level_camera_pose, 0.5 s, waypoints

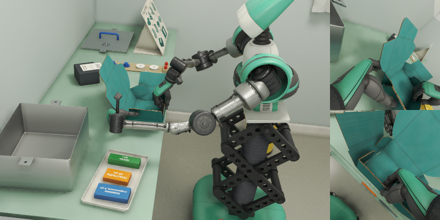R 67 952 1553, 26 97 3, -96 26 -13, 0, tips 17 41 123, 20 54 125, 5 52 124, -12 50 121, -28 52 110. L -106 903 1409, 55 35 76, 84 -24 -50, 96, tips 14 12 123, 21 -106 124, 4 -107 125, -12 -107 121, -28 -104 102. Base. Camera 1814, 4 53 85, 100 -7 0
R517738638526597503404526487000t500500500i500500500m500500500r500500500l500500500 L474726602555535576584476450096t500500500i500500500m500500500r500500500l500500500 B500500500

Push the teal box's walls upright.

R517741638528596503405528487000t504535479i499480490m500491495 L473726602555534576584476450096t501500500i500501500r500500501
